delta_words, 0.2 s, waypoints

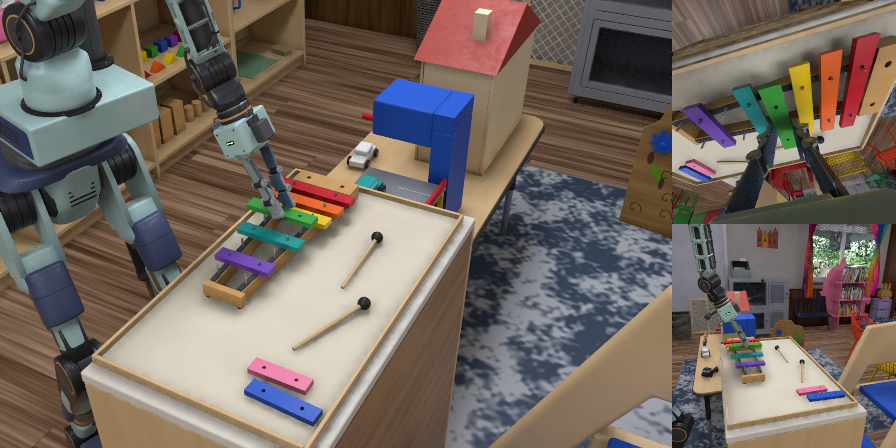R -105 793 1184, 41 89 -21, 46 0 89, 27. Camera 888, 0 58 81, 100 0 0

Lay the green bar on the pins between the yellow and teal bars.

R left 1 down 2 near 1 close 9
